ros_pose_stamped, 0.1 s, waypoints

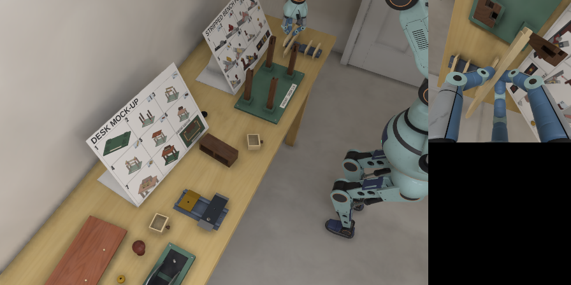R 552 -79 186, 3 -4 -100, 100 -1 3, 6, tips 0 -17 146, 5 5 145, -7 5 145. Base. Camera 224 1213 1167, 28 -53 -80, -88 -47 1
pose: {position: {x: 0.5521, y: -0.0786, z: 0.1862}, orientation: {x: 0.709, y: 0.704, z: -0.003, w: 0.026}}
gripper: {position: 0.0055}
thumb: {thumb_x: 0.0000, thumb_y: -0.0165, thumb_z: 0.1465}
index: {index_x: 0.0052, index_y: 0.0049, index_z: 0.1453}
middle: {middle_x: -0.0071, middle_y: 0.0050, middle_z: 0.1448}
base: {forward: 0.0000, left: 0.0000, turn_left: 0.000}

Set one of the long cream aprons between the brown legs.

pose: {position: {x: 0.5458, y: -0.0199, z: 0.2211}, orientation: {x: 0.704, y: 0.710, z: 0.001, w: 0.005}}
gripper: {position: 0.0000}
thumb: {thumb_x: 0.0000, thumb_y: -0.0077, thumb_z: 0.1425}
index: {index_x: -0.0027, index_y: -0.0018, index_z: 0.1397}
middle: {middle_x: -0.0008, middle_y: 0.0002, middle_z: 0.1407}
base: {forward: 0.0002, left: 0.0002, turn_left: 0.000}
